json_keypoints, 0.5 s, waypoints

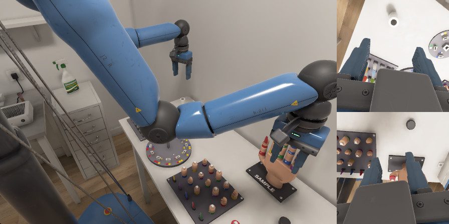R 382 -555 236, 0 0 -100, 0 -100 0, 40. L 643 32 207, 0 0 -100, 9 -100 0, 70. Base. Camera -40 -596 634, 55 60 -58, 71 -70 -5
{"right": {"points": [381.1, -555.1, 356.1, 381.6, -525.1, 236.1, 381.6, -585.1, 236.1]}, "left": {"points": [643.0, 32.4, 326.9, 647.0, -12.8, 207.0, 639.1, 76.9, 206.8]}, "base": [0.0, 0.0, 0.000]}

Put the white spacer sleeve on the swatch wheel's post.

{"right": {"points": [362.0, -553.4, 340.6, 362.2, -523.7, 220.6, 362.2, -583.7, 220.7]}, "left": {"points": [643.6, 32.7, 326.5, 647.5, -12.5, 206.7, 639.6, 77.2, 206.4]}, "base": [-0.3, 0.5, 0.000]}
